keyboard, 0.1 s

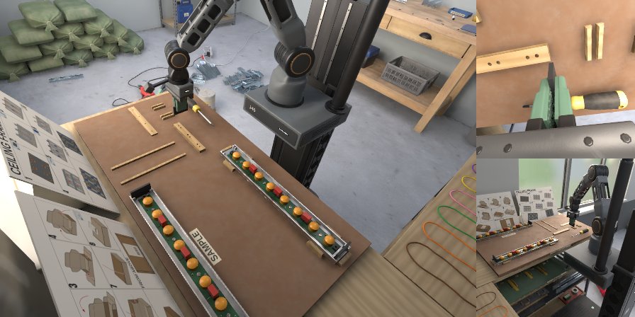R -155 586 829, -1 100 0, -64 -1 77, 4. Base. Camera 680, 6 71 70, 100 -9 0

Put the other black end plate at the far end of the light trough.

> d20 r1 s17 x4
